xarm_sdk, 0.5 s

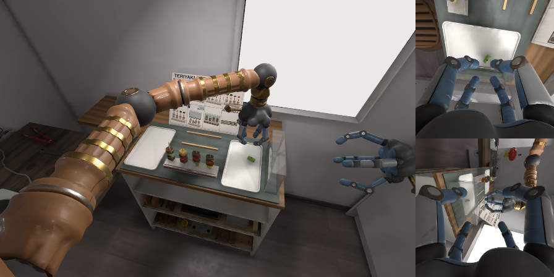R 561 -392 260, 12 94 -33, 73 14 67, 112, tips 0 -66 179, 66 0 179, 0 66 178, -66 0 178. L 723 -104 179, -1 0 -100, 70 71 0, 44, tips 0 31 179, 32 1 179, 0 -32 179, -32 0 179. Base. Head 7 45. Camera 118 6 759, 70 9 -71, 12 -99 0
right.set_servo_cartesian([561.4, -392.2, 259.6, 116.1, -41.9, 154.6])
right.set_gripper_position(486)
right.move_thumb(0.0, -65.5, 178.6)
right.move_index(65.8, 0.0, 178.7)
right.move_middle(0.0, 65.8, 178.4)
right.move_ring(-65.8, 0.0, 178.4)
left.set_servo_cartesian([723.4, -104.5, 179.0, -179.8, -0.6, 135.2])
left.set_gripper_position(190)
left.move_thumb(0.0, 31.3, 179.2)
left.move_index(31.7, 0.5, 179.3)
left.move_middle(0.3, -31.9, 178.8)
left.move_ring(-32.0, 0.2, 179.0)
base.move(0.0, 0.0, 0.0)
head.move(7.0, 44.6)

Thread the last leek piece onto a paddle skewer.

right.set_servo_cartesian([561.4, -391.8, 260.2, 116.1, -41.9, 154.6])
right.set_gripper_position(488)
right.move_thumb(0.0, -65.2, 178.6)
right.move_index(66.1, 0.0, 178.4)
right.move_middle(0.0, 66.1, 178.4)
right.move_ring(-66.1, 0.0, 178.4)
left.set_servo_cartesian([733.1, -133.1, 112.3, -180.1, 0.0, 131.8])
left.set_gripper_position(191)
left.move_index(31.8, 0.5, 179.3)
left.move_middle(0.3, -32.0, 178.7)
left.move_ring(-32.2, 0.2, 179.0)
